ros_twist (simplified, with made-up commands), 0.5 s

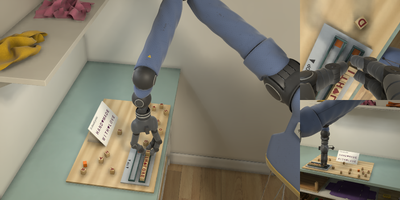R 520 -485 857, -7 5 -100, -99 15 8, 6, tips 0 -15 176, 15 10 176, -15 17 179. Base. Camera 1017 576 1920, -36 -74 -57, -90 43 1

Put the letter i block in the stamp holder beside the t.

twist: {linear: {x: 0.002, y: -0.002, z: -0.001}, angular: {x: 0.00, y: 0.00, z: 0.00}}
gripper: {position: 0.000}
thumb: {thumb_x: 0.000, thumb_y: 0.000, thumb_z: 0.000}
index: {index_x: 0.000, index_y: 0.000, index_z: 0.000}
middle: {middle_x: 0.000, middle_y: 0.000, middle_z: 0.000}
cmd_vel: {linear: {x: 0.000, y: 0.000}, angular: {z: 0.000}}
